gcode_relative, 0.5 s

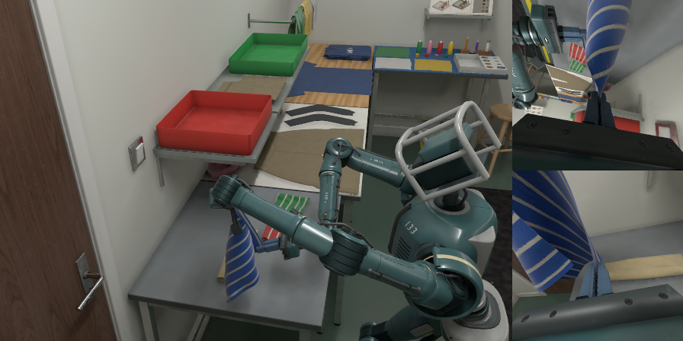R 543 36 153, 93 14 -33, 14 -99 -1, 4. L 594 101 353, 14 -72 -68, 98 18 1, 2. Base. Camera 261 1128 1095, 22 -83 -51, -97 -24 -3

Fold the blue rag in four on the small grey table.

T1 G91 G1 X-0.7 Y-4.0 Z2.7 A0.0 B0.0 C3.0 S0.3
T2 G91 G1 X-2.6 Y1.2 Z-1.1 A-0.5 B-0.2 C-0.1 S0.0
